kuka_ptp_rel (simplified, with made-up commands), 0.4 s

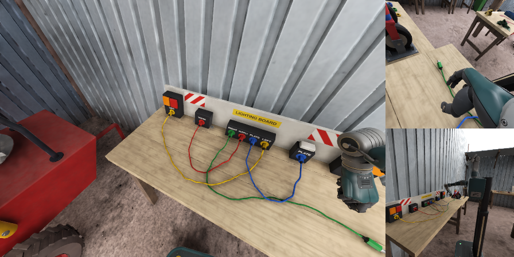R joints 84 74 -95 95 -101 107 14, 424 -469 119, 24 -20 -95, -95 -24 -19, 44, tips 15 17 124, 23 76 125, 6 76 125, -10 40 66, -21 39 60. Torso joints 718. Base. Camera 132 12 622, 68 16 -71, 22 -97 0

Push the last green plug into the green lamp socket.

PTP_REL {A1 -4.96, A2 6.89, A3 0.97, A4 -3.93, A5 10.84, A6 -6.04, A7 12.77}
GRIP(44.0)
